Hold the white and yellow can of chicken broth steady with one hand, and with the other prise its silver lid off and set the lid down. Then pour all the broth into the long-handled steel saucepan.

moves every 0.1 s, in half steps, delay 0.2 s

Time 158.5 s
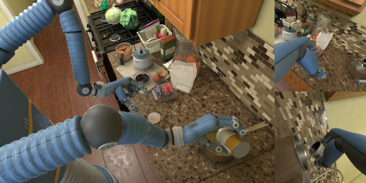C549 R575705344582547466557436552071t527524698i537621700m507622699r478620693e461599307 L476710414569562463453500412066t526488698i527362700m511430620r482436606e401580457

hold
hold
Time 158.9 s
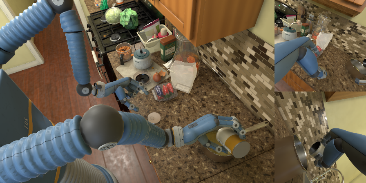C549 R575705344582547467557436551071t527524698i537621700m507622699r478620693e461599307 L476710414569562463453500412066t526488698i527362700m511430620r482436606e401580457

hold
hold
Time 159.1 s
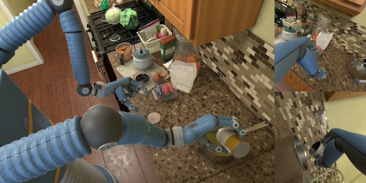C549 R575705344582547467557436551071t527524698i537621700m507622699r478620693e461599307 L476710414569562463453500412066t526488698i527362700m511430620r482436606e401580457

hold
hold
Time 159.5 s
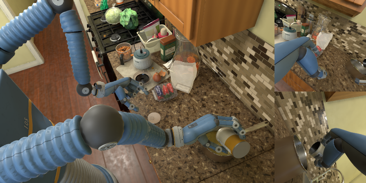C549 R575705344582547467558436551071t527524698i537621700m507622699r478620693e461599307 L476710414569562463453500412066t526488698i527362700m511430620r482436606e401580457

hold
R499496492510500504500
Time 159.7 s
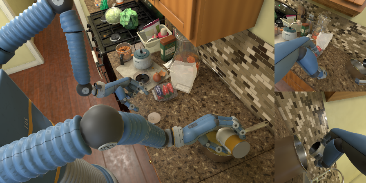C549 R575705344582547467558436551071t527524698i537621700m507622699r478620693e461599307 L476710414569562463453500412066t526488698i527362700m511430620r482436606e401580457

R503498484521500508500
R507500473535500512500
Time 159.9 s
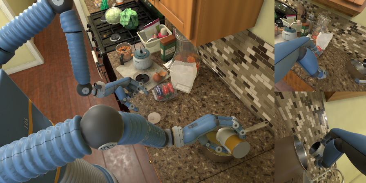C549 R575705344581548467558436550071t527524698i537621700m507622699r478620693e461599307 L476710414569562463453500412066t526488698i527362700m511430620r482436606e401580457

R508500467542500513500
R508500465548500514500
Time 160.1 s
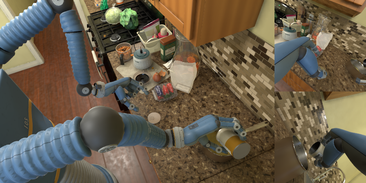C549 R576706342580554472560433544071t527524698i537621700m507622699r478620693e462598303 L476710414569562463453500412066t526488698i527362700m511430620r482436606e401580457

R508502465550500516500
R508502467550500516500
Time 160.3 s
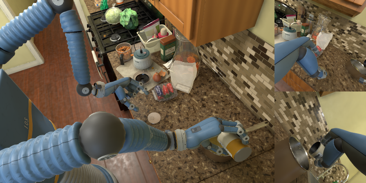C549 R577707339577560480563430534071t527524698i537621700m507622699r478620693e463596297 L476710414569562463453500412066t526488698i527362700m511430620r482436606e401580457

R508502467548500516500
R507500471548500514500
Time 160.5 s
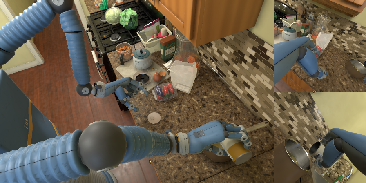C549 R577707338575565486566430527071t527524698i537621700m507622699r478620693e464596290 L476710414569562463453500412066t526488698i527362700m511430620r482436606e401580457

R507500473548500514500
R506498475550498514500
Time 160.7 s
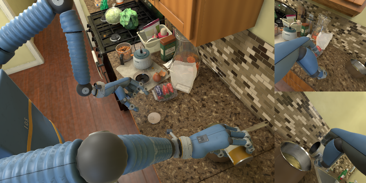C549 R578708335572569495569430517071t527524698i537621700m507622699r478620693e465595283 L476710414569562463453500412066t526488698i527362700m511430620r482436606e401580457

R504498474548498516500
R502494478550498516500e502528415
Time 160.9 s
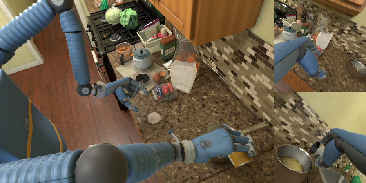C549 R579709334569572505572431508071t527524698i537621700m507622699r478620693e466596276 L476710414569562463453500412066t526488698i527362700m511430620r482436606e401580457

R497490483548498516500e499524421
R482478497548498516500e495518420
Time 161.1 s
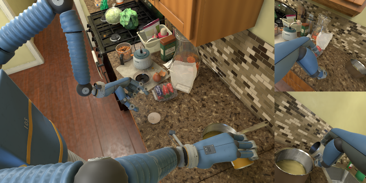C549 R579709333565574515575434499071t527524698i537621700m507622699r478620693e465597269 L476710414569562463453500412066t526488698i527362700m511430620r482436606e401580457

R465464514546494518500
R441450539541490519500
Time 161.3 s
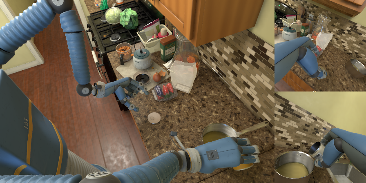C549 R578708332562574526578438491071t527524698i537621700m507622699r478620693e465598261 L476710414569562463453500412066t526488698i527362700m511430620r482436606e401580457

R419440559537486518500
R402446577533484520500
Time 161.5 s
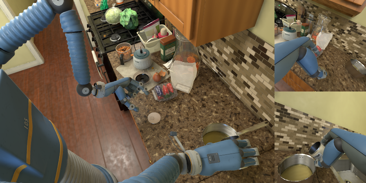C549 R573704336556573538582446484071t527524698i537621700m507622699r478620693e464596255 L476710414569562463453500412066t526488698i527362700m511430620r482436606e401580457

R395456584531482519500
R390470589531480521500
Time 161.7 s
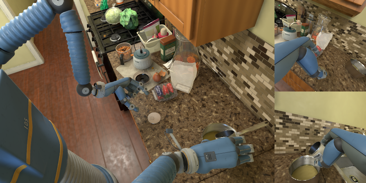C549 R567700341552572545585450483071t527524698i537621700m507622699r478620693e462593250 L476710414569562463453500412066t526488698i527362700m511430620r482436606e401580457

R390480589531480521500
R388490591531478521500
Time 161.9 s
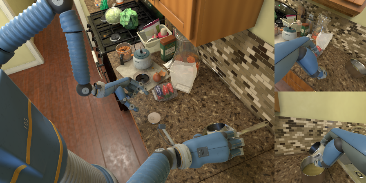C549 R556697350544571556589458483071t527524698i537621700m507622699r478620693e461591247 L476710414569562463453500412066t526488698i527362700m511430620r482436606e401580457

R388496591533480522500e502538478
R388502591533478522500e505552483
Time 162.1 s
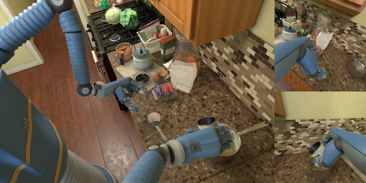C549 R550696356539569562591463484071t527524698i537621700m507622699r478620693e461592245 L476710414569562463453500412066t526488698i527362700m511430620r482436606e401580457

R388510591535478522500e507566483
R390520589535478522500e509582485
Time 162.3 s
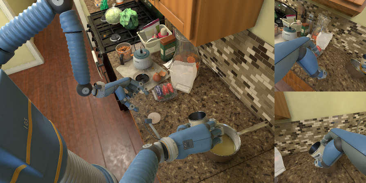C549 R540696363531565570594470486071t527524698i537621700m507622699r478620693e461595243 L476710414569562463453500412066t526488698i527362700m511430620r482436606e401580457

R392538587537476522500e510602489
R406564576538476525500
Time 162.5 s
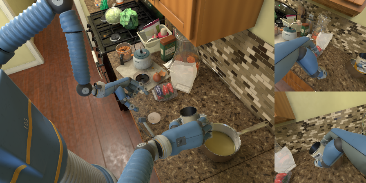C549 R531697371523560577597477489071t527524698i537621700m507622699r478620693e461599242 L476710414569562463453500412066t526488698i527362700m511430620r482436606e401580457

R423590562538476525500
R451620538537478522500e503650509
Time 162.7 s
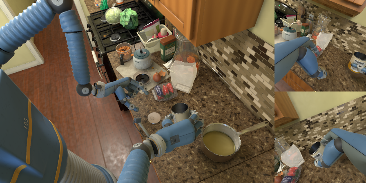C549 R523700378515553584598484493071t527524698i537621700m507622699r478620693e462607241 L476710414569562463453500412066t526488698i527362700m511430620r482436606e401580457

R475636518533480520500e503638531
R489630502526486516500e502616539
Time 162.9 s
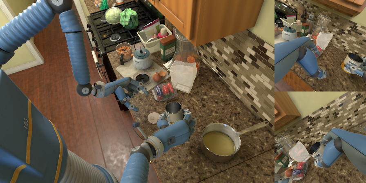C549 R517711383504542591600492499071t527524698i537621700m507622699r478620693e462619240 L476710414569562463453500412066t526488698i527362700m511430620r482436606e401580457

R494608499520490513500e498600536
R494578497511496508500
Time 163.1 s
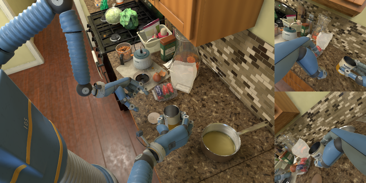C549 R517721384497535594600497504071t527524698i537621700m507622699r478620693e462629242 L476710414569562463453500412066t526488698i527362700m511430620r482436606e401580457

R494554499505498505500
R494536501
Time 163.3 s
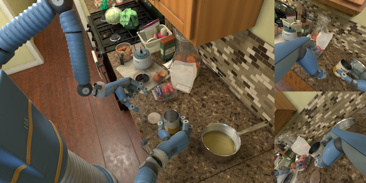C549 R517727383495531595600499506071t527524698i537621700m507622699r478620693e461636244 L476710414569562463453500412066t526488698i527362700m511430620r482436606e401580457

R496526501
hold
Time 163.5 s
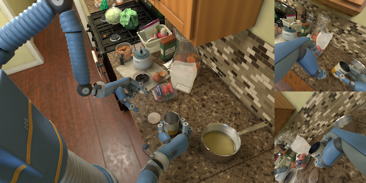C549 R516730383494530595600500506071t527524698i537621700m507622699r478620693e461638245 L476710414569562463453500412066t526488698i527362700m511430620r482436606e401580457

hold
hold
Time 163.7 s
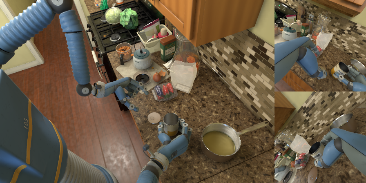C549 R516731383494531595600500506071t527524698i537621700m507622699r478620693e461639246 L476710414569562463453500412066t526488698i527362700m511430620r482436606e401580457

hold
Rt501532495i500480497m500492499r500497500
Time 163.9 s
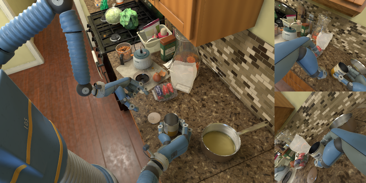C549 R516731383495531595600500506071t527524698i537621700m507622699r478620693e461639246 L476710414569562463453500412066t526488698i527362700m511430620r482436606e401580457

Rt500511499i500493499m500497499r500499500
Rt500499500i500501500m500501500r500501500
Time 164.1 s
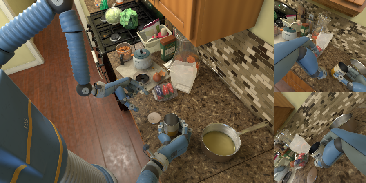C549 R516731383495531595600500506072t527524698i537621700m507622699r478620693e461639246 L476710414569562463453500412066t526488698i527362700m511430620r482436606e401580457

Rt500498500i500502500m500502500r500502500
Rt500498500i500503500m500503500r500504500
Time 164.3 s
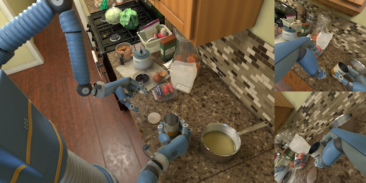C549 R516732383495531595600500506074t527522698i537622700m507623699r478621693e461639246 L476710414569562463453500412066t526488698i527362700m511430620r482436606e401580457

Rt500497500i500504500m500504500r500504500
Rt500490499i500513499m500512500r500513500
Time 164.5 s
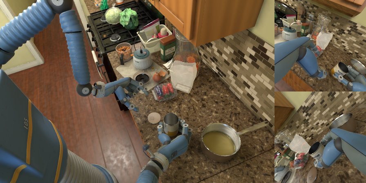C549 R516732383495531595600500506078t527521698i537624700m507625699r478624693e461639246 L476710414569562463453500412066t526488698i527362700m511430620r482436606e401580457

Rt499484499i500519499m500519500r500520500
Rt499480500i500523500m500524500r500525500
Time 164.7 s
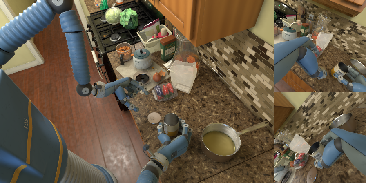C549 R516732383495531595600500506086t527517698i537629700m507630699r478628693e461639246 L476710414569562463453500412066t526488698i527362700m511430620r482436606e401580457

Rt500485500i500516500m500516500r500517500
Rt500493500
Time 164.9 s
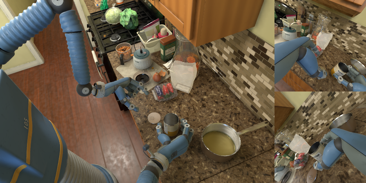C549 R516732383495531595600500506122t526501698i537648700m507649699r478649694e461639246 L476710414569562463453500412066t526488698i527362700m511430620r482436606e401580457

hold
hold
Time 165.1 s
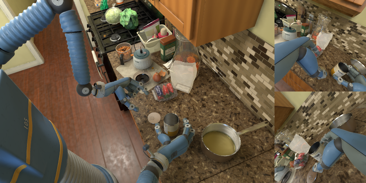C549 R516732383495531595600500506130t526497698i537652700m507653699r478653694e461639246 L476710414569562463453500412066t526488698i527362700m511430620r482436606e401580457

hold
hold
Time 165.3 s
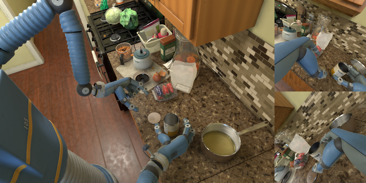C549 R516732383495531595600500506130t526497698i537652700m507653699r478653694e461639246 L476710414569562463453500412066t526488698i527362700m511430620r482436606e401580457

R496488497
R497478493
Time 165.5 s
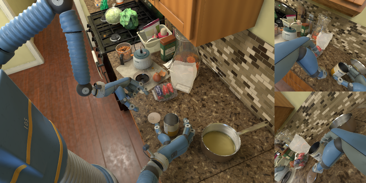C549 R516732383495531595600500506130t526497698i537652700m507653699r478653694e461639246 L476710414569562463453500412066t526488698i527362700m511430620r482436606e401580457

R498460488
R497444481
